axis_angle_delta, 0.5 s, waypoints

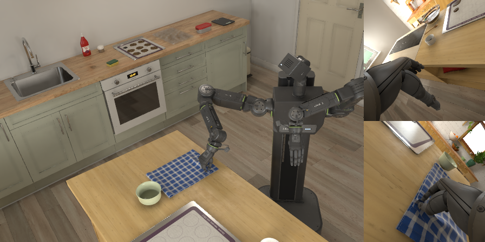R 379 -484 929, 0 0 -100, 71 -71 0, 0, tips 13 33 103, 14 45 104, 5 38 53, -8 36 47, -18 35 43. L 449 -66 1096, 0 0 -100, -100 0 0, 81, tips 13 10 103, 18 -89 104, 3 -90 105, -11 -90 102, -24 -88 86. Camera 1780 -265 2217, -81 -19 -56, -16 98 -10

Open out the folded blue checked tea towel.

right position: -0.3 0.8 19.0; rotation: 0.14 -0.98 0.16 16.6; thumb: 0.1 0.9 -0.3; index: 0.1 -0.8 -0.3; middle: 0.0 0.0 0.0; ring: 0.0 0.0 0.0; little: 0.0 0.0 0.0
left position: 0.0 0.0 0.0; rotation: -0.30 -0.95 -0.12 0.1
